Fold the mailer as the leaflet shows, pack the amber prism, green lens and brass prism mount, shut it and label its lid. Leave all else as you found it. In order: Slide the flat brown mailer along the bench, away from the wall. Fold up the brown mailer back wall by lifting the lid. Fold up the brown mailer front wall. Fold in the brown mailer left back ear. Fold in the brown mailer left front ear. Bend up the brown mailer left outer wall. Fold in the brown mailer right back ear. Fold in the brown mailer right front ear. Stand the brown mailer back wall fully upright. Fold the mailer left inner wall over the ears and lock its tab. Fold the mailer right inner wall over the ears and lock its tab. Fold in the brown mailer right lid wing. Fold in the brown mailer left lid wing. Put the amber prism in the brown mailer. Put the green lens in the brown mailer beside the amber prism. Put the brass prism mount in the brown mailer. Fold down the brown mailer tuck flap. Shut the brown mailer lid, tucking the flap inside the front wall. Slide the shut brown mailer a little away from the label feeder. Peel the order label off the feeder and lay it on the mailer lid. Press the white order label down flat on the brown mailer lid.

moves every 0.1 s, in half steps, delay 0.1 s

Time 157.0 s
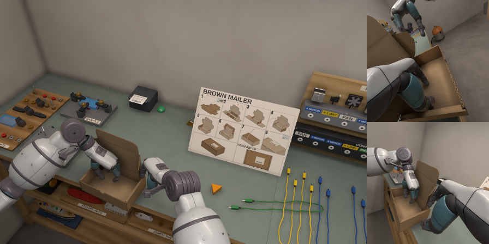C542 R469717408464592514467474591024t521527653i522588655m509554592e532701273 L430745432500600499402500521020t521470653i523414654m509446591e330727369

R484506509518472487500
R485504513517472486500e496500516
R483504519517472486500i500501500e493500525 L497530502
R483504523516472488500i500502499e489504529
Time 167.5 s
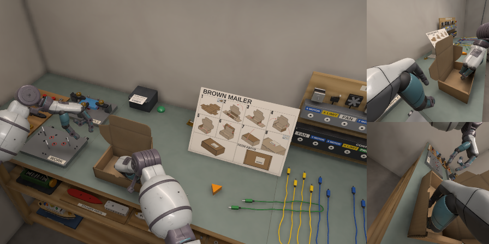C542 R453744432512597521417498556016t521534652i522587654m509554585e514703307 L401717469534591475419515443023t521472653i523411655m508446593e321718377

Rm500501502 L536500535490478499500
Rt501495501i500500501m500500503 L549496518495484499500e538500506
Rm500500503 L558496492
Rm500500503 L542498485500498500500
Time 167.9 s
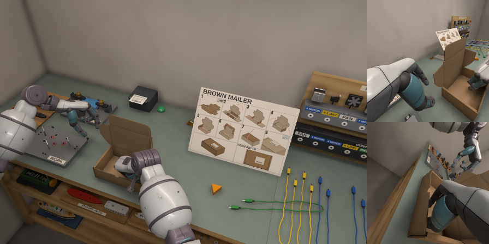C542 R453744432513597521417499556017t521533652i522586654m509554587e514703307 L410716473538589475427512433023t521472653i523411655m508446593e328718378

Ri500501500 L516498491
Rt501496501i500501500m500500502 L494504478502502499500
L484508456502506499500
L485508449505510497500
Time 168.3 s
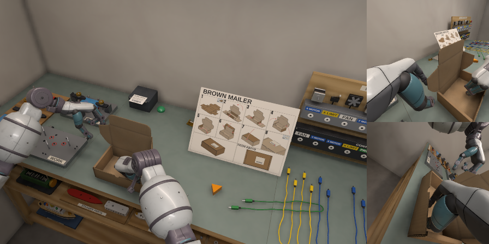C542 R453744432512597521417498555018t521532652i522587654m509554590e514703307 L412716468538589475427513433023t521472653i523411655m508446593e326722374

Rt501496501m500500501 L490506455510516497500
L499508462512522498500i500501499
L505508469517528497500i500502499
L510506478521530497500
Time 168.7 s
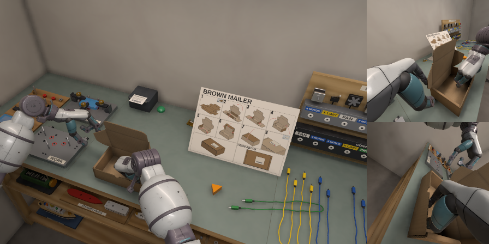C542 R453744432513597521417499555018t520532653i522587654m509554590e514703307 L410717458537590478419519444024t521472653i522410655m508446593e322726370

L514506485521528497500i500503500
L516504488521528497500
Rm500500501 L518504492523528496500
L518504495523528496500
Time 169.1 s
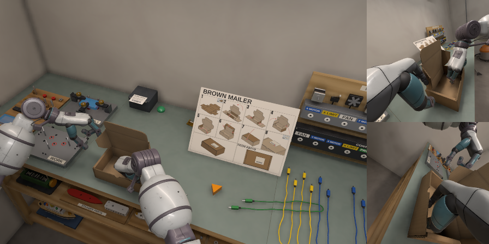C542 R453744432513597521417499555018t520532653i522587654m509554591e514703307 L413718455535593487411529466023t521473653i522412655m508446593e322726370

L520504495521528497500
L524504498521528497500
L527502503520528495500
L527502507520530495500
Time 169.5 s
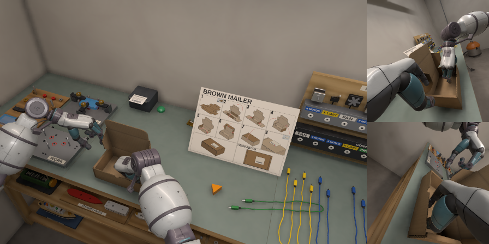C542 R453744432513597521417499555018t520532653i522587654m509554591e514703307 L417718454536593495407535490022t521473653i522414655m508446593e324725372

L528502509521530497500i500498500
L535500512520530498500
L538498518518526499500i499497500
L528500516512516500500i499497500
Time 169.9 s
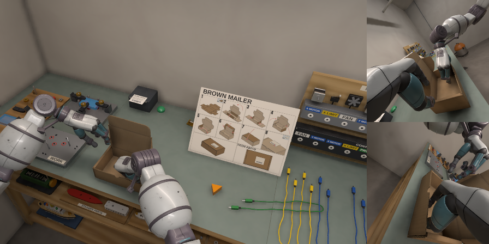C542 R453744432513597521417499555018t520532653i522587654m509554591e514703307 L423718456538592501409538515023t521473653i522413655m509446593e330720376

L514502508
L502502503500502500500i500499500
L494502501498500501500i500500501
L461502497490492506500i500500501
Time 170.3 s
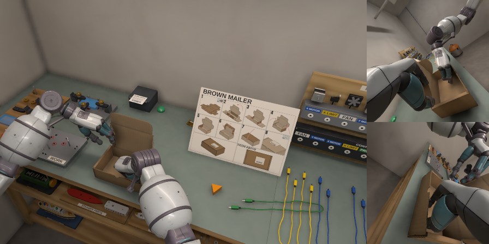C542 R453744432513597521417499555018t520532653i522587654m509554591e514703307 L425717457539592502410537522023t521473653i522411654m509446593e331719377

L426500492481484511500
L406492496485484513500i500500499
R503520498 L404484506492488514500
R503498498 L407478514497490515500
